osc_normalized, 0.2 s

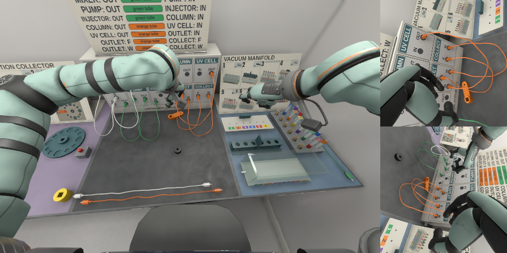R 426 -197 1123, 45 -22 -87, 44 90 0, 14, tips 14 21 91, 14 58 92, 6 36 62. L 487 63 1077, 11 29 -95, -87 49 6, 13, tips 14 -21 90, 14 -58 92, 5 -36 62. Base. Head 0 46. Camera 125 2 1390, 62 0 -78, 0 -100 0

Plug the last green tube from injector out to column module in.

[-0.001, -0.002, 0.000, 0.000, 0.000, 0.000, 0.66, 0.000, 0.000, 0.000, 0.000, 0.000, 0.000, 0.000, 0.000, 0.000, -0.001, -0.002, 0.001, 0.000, 0.000, 0.000, 0.66, 0.000, 0.000, 0.000, 0.000, 0.000, 0.000, 0.000, 0.000, 0.000, -0.005, -0.100, -0.125, 0.000, 0.000]
